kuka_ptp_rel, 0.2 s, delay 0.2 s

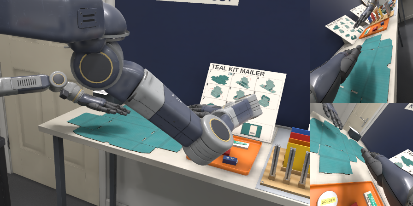R joints 58 57 -68 55 108 -68 -80, 580 -301 865, 20 32 -93, 50 78 37, 29, tips 56 104 75, 26 141 100, 4 153 102, -18 144 98, -39 121 87. L joints 59 45 -92 93 78 -43 -32, 482 62 837, 7 -32 -95, -57 77 -30, 28, tips 55 -104 74, 27 -141 101, 4 -153 102, -17 -142 101, -40 -124 84. Torso joints 572. Base. Camera -469 -616 1344, 85 41 -33, 45 -89 5

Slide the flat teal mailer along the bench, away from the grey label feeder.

R: PTP_REL {A1 0.01, A2 0.03, A3 0.00, A4 0.05, A5 0.00, A6 -0.01, A7 0.06}
R: GRIP(27.8)
R: SET_index({index_x -0.1, index_y -0.1, index_z 1.2})
L: PTP_REL {A1 -0.30, A2 -2.16, A3 -1.37, A4 -4.64, A5 2.68, A6 2.51, A7 -6.09}
